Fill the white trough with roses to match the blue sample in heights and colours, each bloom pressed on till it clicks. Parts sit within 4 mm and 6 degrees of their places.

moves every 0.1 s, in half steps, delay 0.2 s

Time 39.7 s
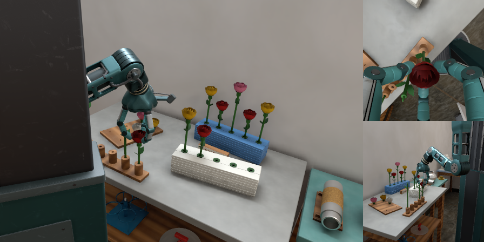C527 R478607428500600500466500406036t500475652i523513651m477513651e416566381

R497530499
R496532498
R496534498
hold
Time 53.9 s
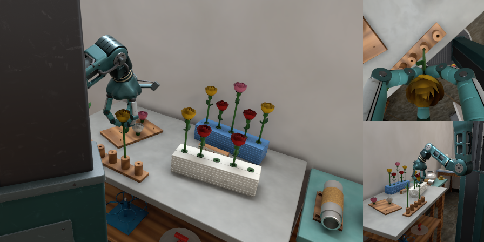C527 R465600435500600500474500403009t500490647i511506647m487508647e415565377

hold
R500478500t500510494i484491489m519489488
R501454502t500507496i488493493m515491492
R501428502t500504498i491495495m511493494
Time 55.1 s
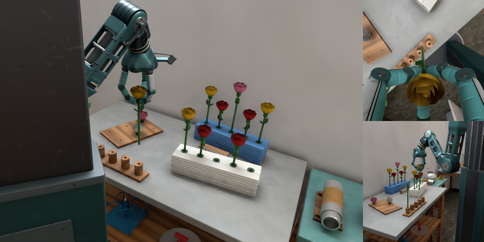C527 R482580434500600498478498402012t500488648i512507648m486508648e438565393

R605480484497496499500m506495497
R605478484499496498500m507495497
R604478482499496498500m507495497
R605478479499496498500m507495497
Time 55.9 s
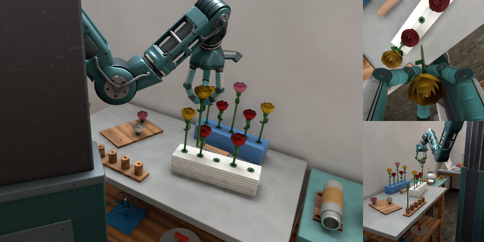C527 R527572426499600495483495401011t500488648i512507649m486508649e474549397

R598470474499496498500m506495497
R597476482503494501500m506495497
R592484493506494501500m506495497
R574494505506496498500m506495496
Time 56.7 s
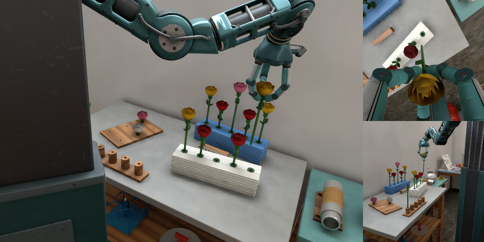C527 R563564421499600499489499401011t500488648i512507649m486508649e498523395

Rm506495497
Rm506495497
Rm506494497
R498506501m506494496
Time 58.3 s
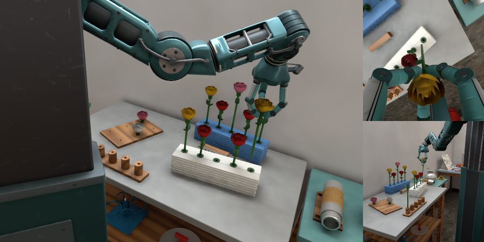C527 R563577422500600500489500401011t500488648i512507649m486508650e498536395

R500502500i495496497m506494496
R499510498i495496497m506494496e500508500
R499524498i495496497m506494496e500524500
R500536500i495496497m506494496e500536500
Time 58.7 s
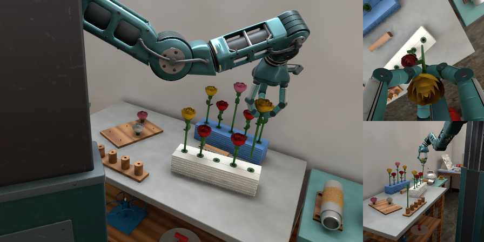C527 R563577422500600500489500401011t500488649i512507649m486508649e498536395

R500534500i495496497m506494496e501536502
R500522500i495496497m506494496e501524502
Ri495496497m506494496
Ri495496497m506494496
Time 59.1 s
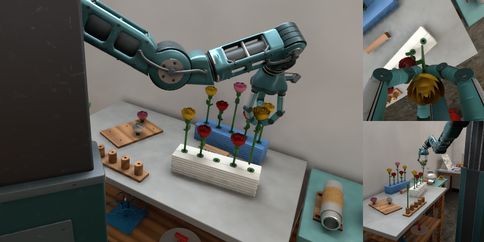C527 R563584421500600500489500401011t500488649i512507649m486508649e498543395

Ri495496497m506494496
Ri495496497m506494496
Ri495496497m506494496
R501500502i495496497m506494496
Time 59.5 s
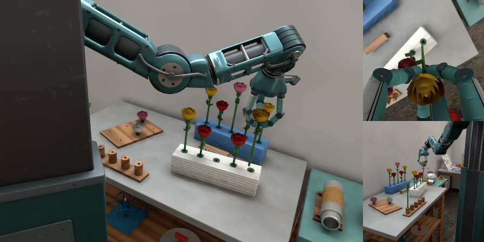C527 R563584421500600500489500401011t500488649i512507649m486508649e498543395

R505500504497500502500i495496497m506494496
R509502506494500502500i495496497m506494496
R510502508i495496497m506494496
R510504508497500502500i495496497m506494496
R509504506497500502500i495496497m505494496
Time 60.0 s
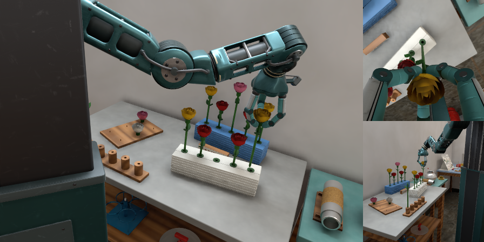C527 R565585422499600498488498401011t500488649i512507649m486508649e499540397

R509506506497500502500i495496497m505494496
R508508504497500502500i495496497m505494496
R504508502i496496497m506494496
R500510500i496496498m506494497
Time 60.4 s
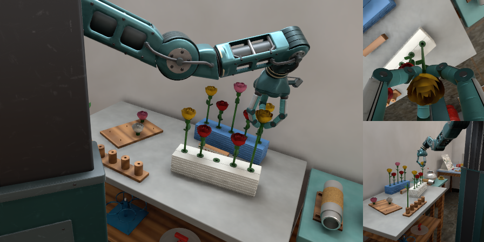C527 R566586424497600495489495401011t500488649i512507649m486508649e502534398

R500512500i496496498m506494497
R500512500i496496498m505494497
R500510500i495496497m506494496
R499512498i495496497m506494496
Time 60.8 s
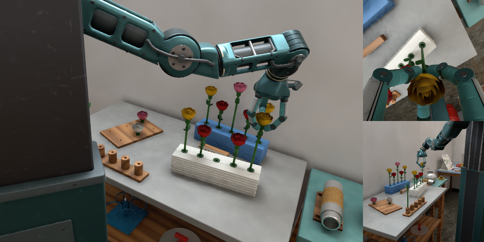C527 R567588424497600495489495401011t500488649i512507649m486508650e502534398

R500512500i495496497m506494496
R500512500i495496497m505494496
R500510500i495496497m505494496
R500510500i495496497m505494496
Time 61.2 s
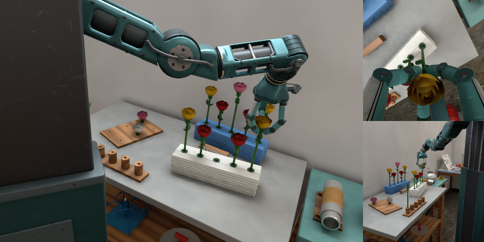C527 R567591424497600495489495401011t500488649i512507649m486508649e501535398

R500512500i496496497m505494496
R500512500i496496497m505494497
R500510500i496496498m505494497
R497512499i496496498m505494497
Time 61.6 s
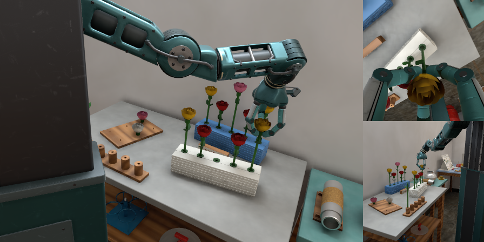C527 R567594424497600495489495401011t500488649i512507649m486508649e501535398

R500512500i496496498m505494497
R500512500i496496497m505494496
R500510500i496496497m505493496
R497512499i496496497m505493496
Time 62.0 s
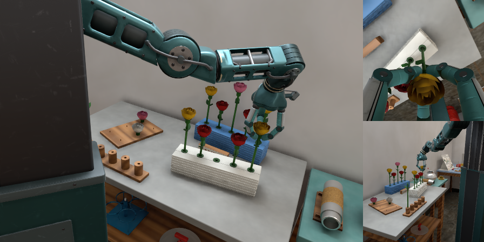C527 R567596424497600495489495401011t500488649i512507649m486508649e502535398

R500510500i496496498m505494497
R500510500i496496498m505494497
R500508500t500504498i496496498m505494497
Ri496496498m505494497
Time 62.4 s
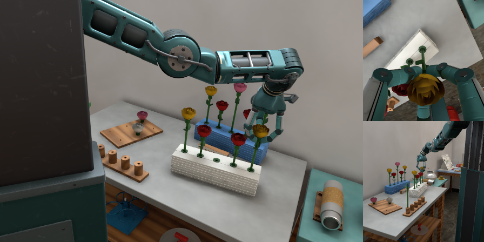C527 R567598424497600495489495401011t500489649i512507649m486508649e502534398

Ri496496498m505494497
R500506500i496496498m505494497
Ri496496498m505494497
Ri496496498m505493497
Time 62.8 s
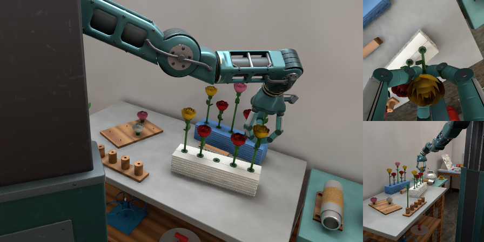C527 R567599424497600495489495401011t500489648i512507649m486508649e502534398

R500500500i496496498m505493497
Ri496496498m505494497
Ri496496498m505493497
Ri495496498m505493497
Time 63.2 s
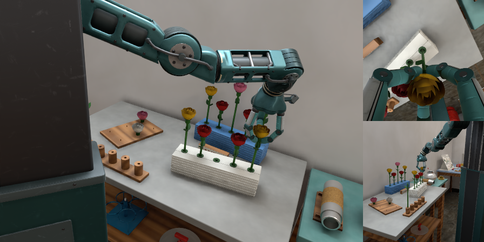C527 R567598424497600495489495401011t500489648i512507649m486508649e502533398

R500500500i496496498m505493497
Ri495496497m505493496
Ri496496497m505493496
Ri496496497m505493496
Rt500503499i496497498m504495498
R497502499t500501499i499499499m502498499
R496506501t500499500i500500501m499500500
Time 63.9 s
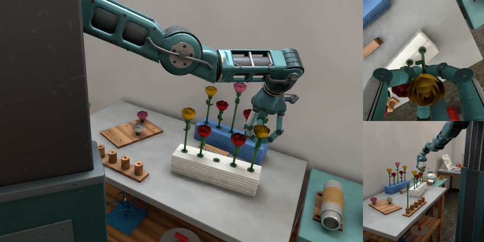C527 R567598424497600495489495401011t500489649i512507649m486508649e502533398

Ri501501500
Rt500498500i502501500m498501500
Rt500497500i502501500m498501500
Rt500493501i505503501m495503501
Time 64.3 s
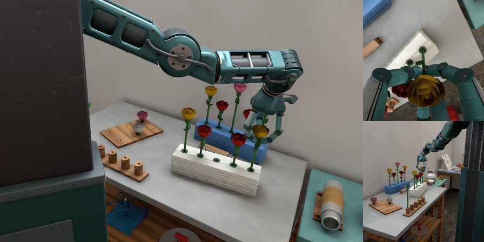C527 R566599424497600495489495401013t500488649i513507649m485509650e502534398

Rt500485503i512507502m488507502
Rt500479503i517510503m484510502
Rt500481502i516509502m486508502
Rt500488501
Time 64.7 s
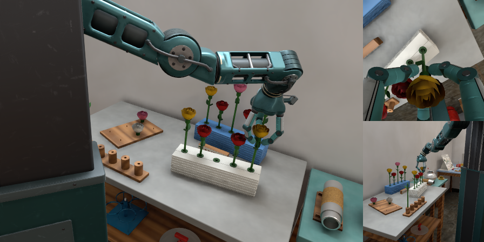C527 R566599424497600495489495401032t500477651i520512650m478513651e502534398

hold
R500500500
Rt500499500
hold
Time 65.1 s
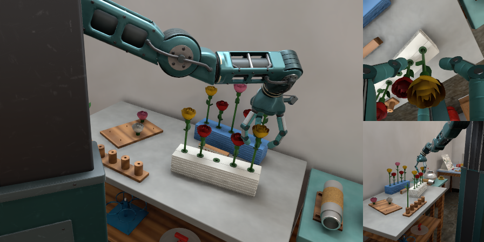C527 R566599424497600495489495401061t500461652i533519652m467519652e502534398

hold
R499500498
R498498497
R496498498
hold
R497500499
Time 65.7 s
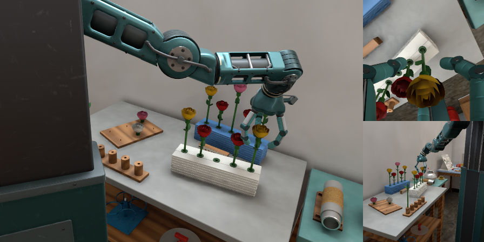C527 R566599423497600495489495401061t500461652i533519652m467519652e501536398

R499500498
R499498498
hold
R500496500
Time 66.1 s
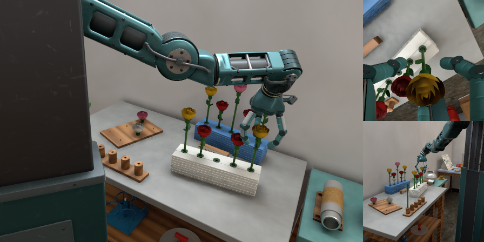C527 R566599423497600495489495401061t500461652i533519652m467519652e501536398

hold
R500494500
R500476500
R498454501
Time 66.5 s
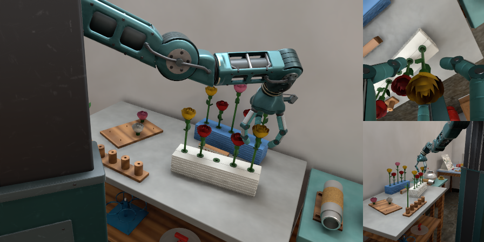C527 R566598423497600495489495401061t500461652i533519652m467519652e501536398

R490434514498502497500
R477428533495504493500
R453446556495506493500
R434474574498510497500
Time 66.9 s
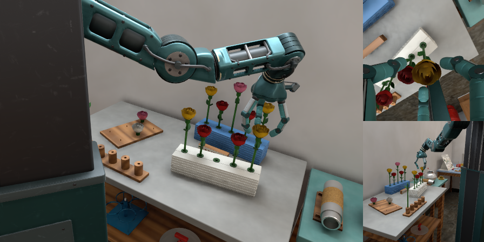C527 R564586426499600494487494401061t500461652i533519652m467519652e499540400

R427504584501510502500
R427524584505506504500
R426538580506502505500
R425542578506498505500
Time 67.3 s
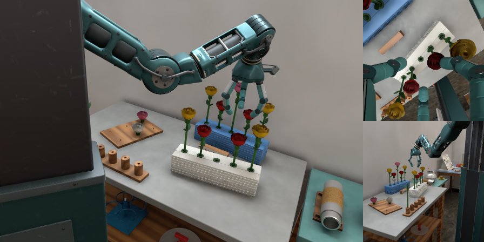C527 R550585443500600494481494402061t500461652i533519652m467519652e489551408

R421538576505492504500
R416532572504486502500
R413528571504484499500
R413528571503484498500
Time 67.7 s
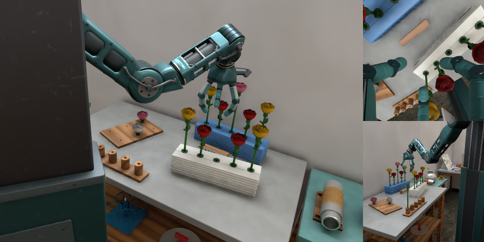C527 R533593459497600497487497401061t500461652i533519652m467519652e478560414

R414530573502488496500
R417532574503492498500
R417534574502494499500
R418536575
